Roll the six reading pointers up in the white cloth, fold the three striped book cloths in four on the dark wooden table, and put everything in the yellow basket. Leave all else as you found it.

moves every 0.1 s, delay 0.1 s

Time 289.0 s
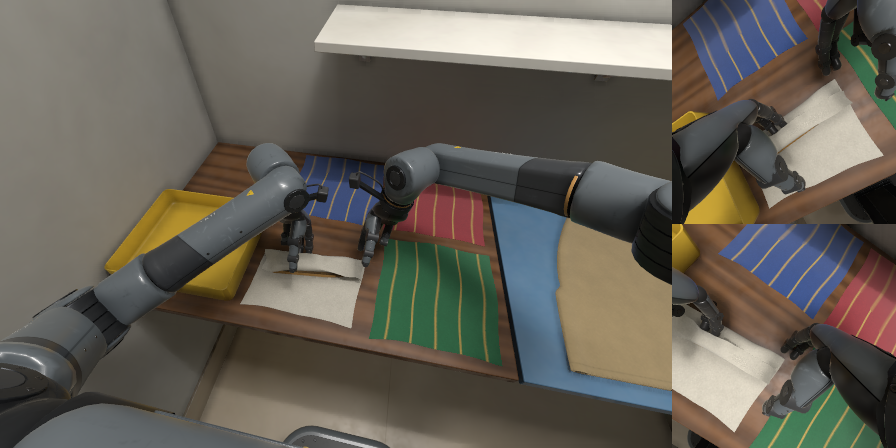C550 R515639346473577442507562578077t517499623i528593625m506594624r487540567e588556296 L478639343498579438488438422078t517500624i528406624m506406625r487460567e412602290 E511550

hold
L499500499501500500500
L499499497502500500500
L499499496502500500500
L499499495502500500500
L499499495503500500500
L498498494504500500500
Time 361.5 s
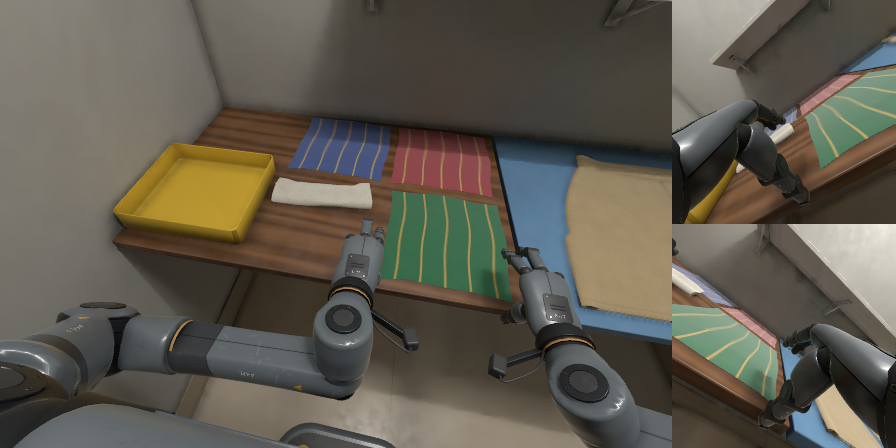C550 R577624317511582557515442580096t517487622i529606623m506607625r487540567e628551224 L515623330510583554484555418096t517513622i529396624m506393625r487460567e417606287 E511550

R499506495504500499500 L514509490505500499500
R499505496503500499500 L512508492505500499500
R500504497502500499500 L509506494504500499500e509503502
R500503499502500500500 L506505496
R500502499 L504503497501500500500
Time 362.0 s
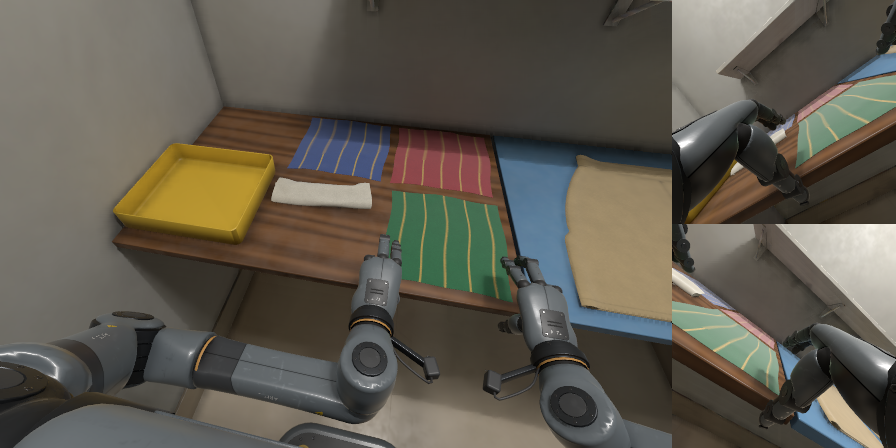C550 R577626315512578562514437576096t517487622i529606623m506607625r487540567e628555223 L522627325512577562486563424096t517513622i529396624m506393625r487460567e424610286 E511550

L502501498
hold
hold
hold
hold
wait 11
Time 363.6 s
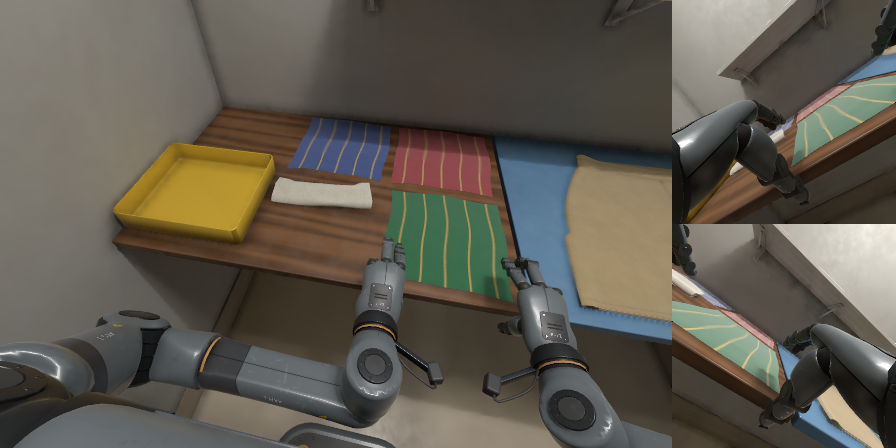C550 R577627314512577563515436575096t517487622i529606623m506607625r487540567e628555223 L524628324512577563486564424096t517513622i529396624m506393625r487460567e425611286 E511550

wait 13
R499503500 L500503501
R499506500 L500506501
R499509500 L500509501
R499511500 L501511501
R498513500 L501513502
R499513500501500499500 L500514502
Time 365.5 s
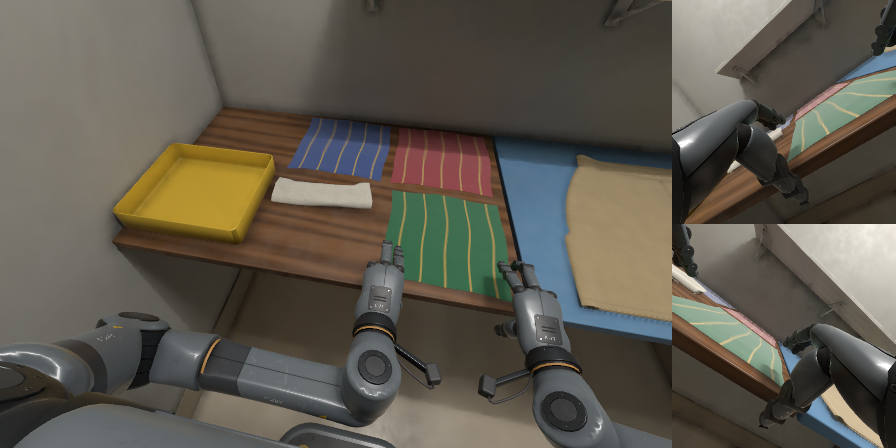C550 R577630315512577563515436575096t517487622i529606623m506607625r487540567e628559224 L524631325512577563486564425096t517513622i529396624m506393625r487460567e425611286 E511550

R500513501 L500514502
R500513501 L501513502
R500513500 L501513503
R500512500 L501512503e501499502
R500509501 L500510502
